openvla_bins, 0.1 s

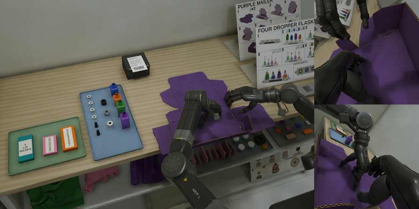R 334 13 1279, -50 51 70, -84 -49 -25, 52, tips 15 13 124, 21 80 125, 4 80 126, -12 81 122, -27 83 109. L 239 73 1337, -2 68 74, -80 43 -42, 74, tips 15 14 122, 15 -107 123, 6 -44 75, -10 -40 66, -21 -39 60. Base. Camera 1838, 2 -68 -73

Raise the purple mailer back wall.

128 128 128 128 128 128 138 128 128 128 128 128 128 128 128 128 128 128 128 128 128 128 128 128 128 128 128 128 159 128 128 128 128 128 128 128 128 128 128 128 128 128 128 128 128 128 128
